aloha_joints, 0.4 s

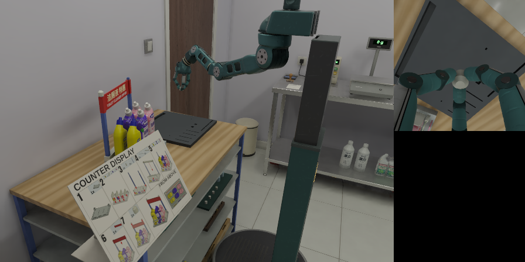R joints 32 62 48 29 -72 142, 667 -294 225, 12 1 -99, -99 -12 -12, 14, tips 0 -13 151, 14 8 152, -15 9 152. Torso joints 731. Base. Camera -186 1234 718, 40 -82 -41, -90 -44 2
[0.558, 1.090, 0.832, 0.500, -1.265, 2.475, 0.10, 0.000, -0.013, 0.151, 0.014, 0.008, 0.152, -0.015, 0.009, 0.152, 0.731, 0.000, 0.000, 0.000]

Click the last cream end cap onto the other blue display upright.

[0.559, 1.086, 0.827, 0.502, -1.258, 2.471, 0.24, -0.001, 0.018, 0.130, -0.027, -0.012, 0.113, 0.026, -0.014, 0.112, 0.770, 0.000, 0.000, 0.000]
